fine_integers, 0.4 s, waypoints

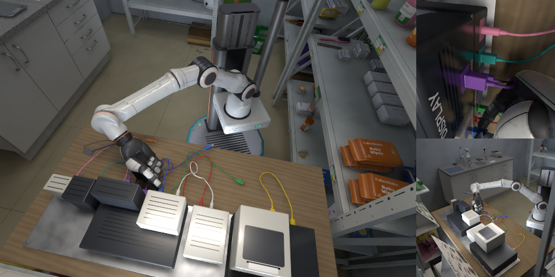R 555 -503 108, 81 58 -2, -3 1 -100, 0, tips 20 54 176, 24 80 178, 9 64 90, -15 61 79, -31 59 72. Base. Camera 854 -434 810, -54 18 -82, 24 97 5
55477,-50267,10753,-14435,7676,-7178,0,2016,5372,17566,2404,8040,17789,930,6351,8958,-1471,6139,7926,-3138,5950,7177,0,0,0

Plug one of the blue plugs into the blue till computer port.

56235,-50445,10940,-14436,8097,-6908,0,2436,7767,16686,2789,5505,16760,923,6298,8985,-1468,6111,7931,-3074,5942,7176,6,-13,1
